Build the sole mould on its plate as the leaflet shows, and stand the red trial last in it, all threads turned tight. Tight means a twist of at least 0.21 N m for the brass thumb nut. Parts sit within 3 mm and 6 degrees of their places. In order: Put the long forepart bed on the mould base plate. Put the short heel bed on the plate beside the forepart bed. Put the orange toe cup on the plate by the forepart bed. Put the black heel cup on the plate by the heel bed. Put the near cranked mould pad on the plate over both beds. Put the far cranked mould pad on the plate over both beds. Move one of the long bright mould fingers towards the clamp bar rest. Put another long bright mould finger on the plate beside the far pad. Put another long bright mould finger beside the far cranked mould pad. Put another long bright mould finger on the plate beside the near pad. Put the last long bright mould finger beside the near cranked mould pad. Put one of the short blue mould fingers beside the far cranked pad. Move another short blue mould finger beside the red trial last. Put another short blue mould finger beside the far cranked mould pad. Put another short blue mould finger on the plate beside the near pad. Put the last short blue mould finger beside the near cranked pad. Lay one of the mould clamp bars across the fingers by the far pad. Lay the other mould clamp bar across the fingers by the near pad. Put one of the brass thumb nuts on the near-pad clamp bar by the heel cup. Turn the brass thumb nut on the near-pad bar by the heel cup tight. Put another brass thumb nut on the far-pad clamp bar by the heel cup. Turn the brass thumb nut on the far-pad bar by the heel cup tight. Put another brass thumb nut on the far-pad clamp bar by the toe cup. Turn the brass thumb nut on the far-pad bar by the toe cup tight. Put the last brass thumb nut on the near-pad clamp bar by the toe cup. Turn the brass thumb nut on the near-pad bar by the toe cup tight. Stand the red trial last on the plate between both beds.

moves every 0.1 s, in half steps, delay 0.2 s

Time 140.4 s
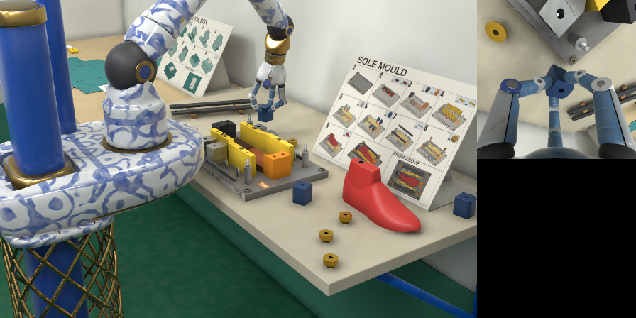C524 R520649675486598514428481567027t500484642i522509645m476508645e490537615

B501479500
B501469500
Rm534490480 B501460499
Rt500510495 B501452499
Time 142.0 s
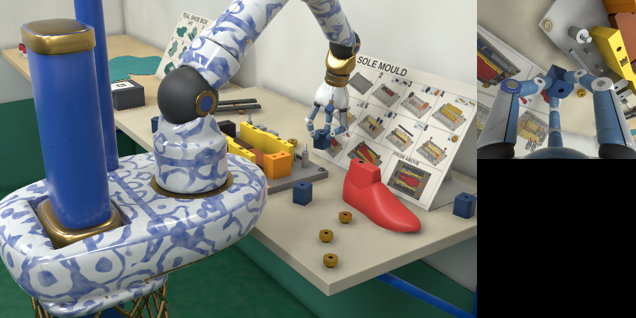C524 R556649619486598514428480567027t500484642i522509645m477508645e526537560

hold
Rt500509496
hold
hold
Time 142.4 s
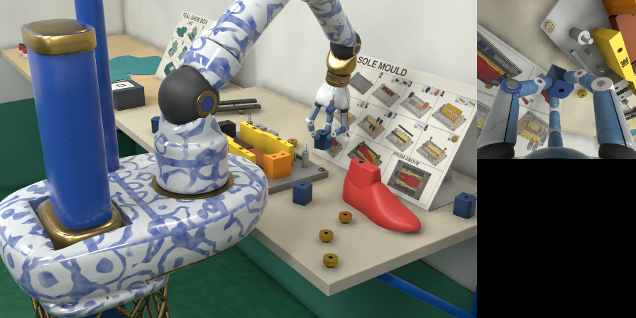C524 R556649619486598514428481567027t500484642i522509645m477508645e526537560

R498478499
R494460498500498500500
R487460498500490500500
R483466499498480499500
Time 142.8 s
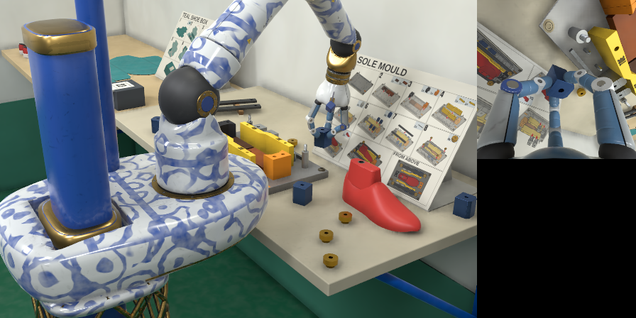C524 R555645619486598514428481567027t500484642i522509645m477508645e524535559

R484476501500472497500t499508496
R487484500500466497500t499508496m535492479
R488490499498462499500t499508496
R486492499498460499500t499508496
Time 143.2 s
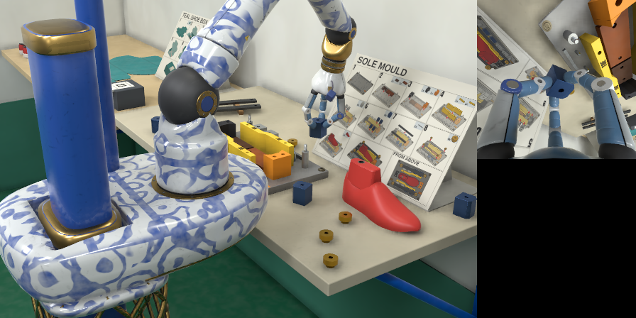C524 R552640619486598510416482551027t500484642i522509645m477508645e523532558

R484494501498462499500t499508496
R486494499498466499500t499508496
R487496500500468500500t499508496
R490496500500472500500t499508496
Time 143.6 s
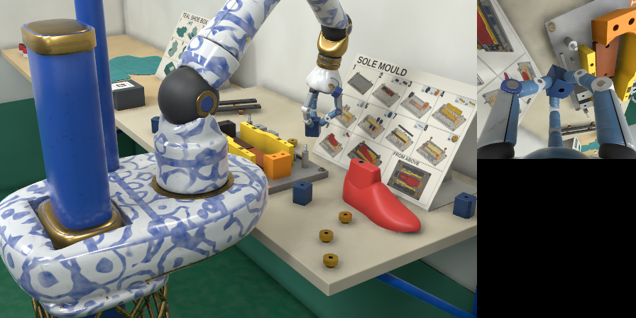C524 R549639619484599504405484525027t500484642i522508645m477509645e523533558

R490498500500472500500t499507496
R487498500500468500500t499507496m535492479
R486500499499464502500t499507496
R484502498499460502500i468493482
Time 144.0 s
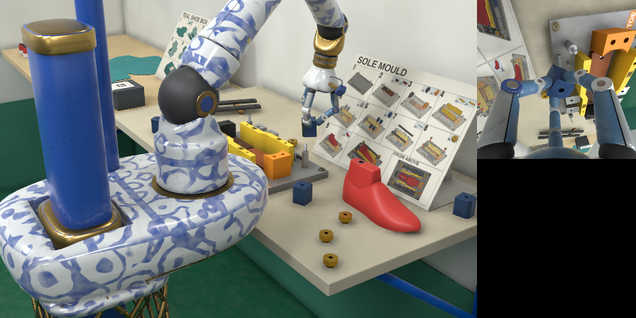C524 R546639619484599501401484502027t500484642i522508645m477509645e523533558

R484504501500460503500t499507497
R484504501499464504500t499507497
R486510499499468502500t499507497
R484518498500474503500t499507497
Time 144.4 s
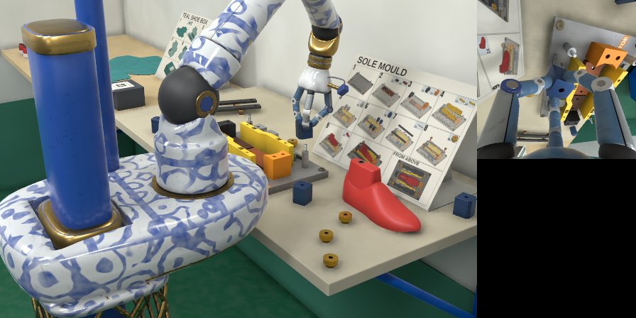C524 R543640619483598495405482473027t500484642i522508645m477509645e525536560

R487526498500486503500t499507497
R491532498t499507497
R494522501t499507497i467494483
Rt499507497
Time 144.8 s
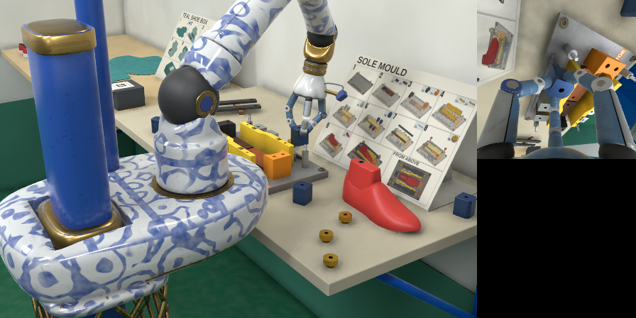C524 R540646619482598493410480462027t500484643i522508645m477509645e526539561

Rt499507497
Rt499507496
Rt499506496i467494482
Rt499506497
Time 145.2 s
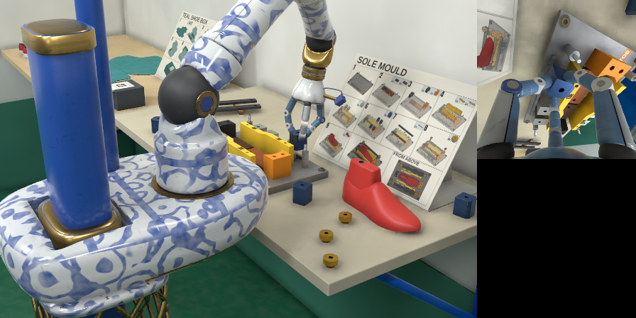C524 R540647619482598493410481462027t500484643i522509645m477509645e526539562

R501496498t499506497
Rt499506497m535492478
R501498498t499506497
Rt499506497
